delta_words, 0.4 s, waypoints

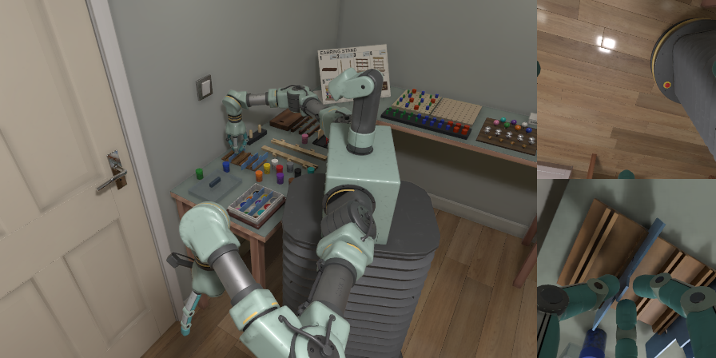R -158 917 1461, 0 100 0, 85 0 -53, 14, tips 0 -15 147, 13 8 147, -13 7 147. L -119 700 488, 0 100 0, -18 0 98, 142, tips 0 82 147, 71 -41 147, -71 -41 147. Base. Camera 966, -1 60 80, 100 2 0

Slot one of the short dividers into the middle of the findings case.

R down 1 tipaway 0 close 9t500505500i495497500m504498500 L right 0 B500500500
